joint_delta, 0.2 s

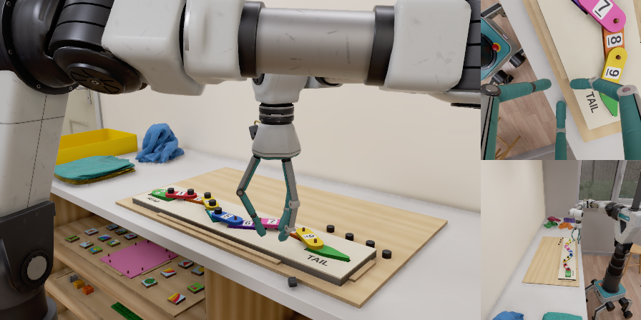R joints 59 85 -64 131 -97 86 -62, 316 -313 81, 0 1 -100, 31 -95 -1, 32, tips 0 -23 200, 19 11 199, -19 11 199. Torso joints 340. Base. Camera -357 -529 409, 89 37 -26, 38 -92 -2

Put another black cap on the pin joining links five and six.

R506478503500495519517501i500500500m500500500 B486490481
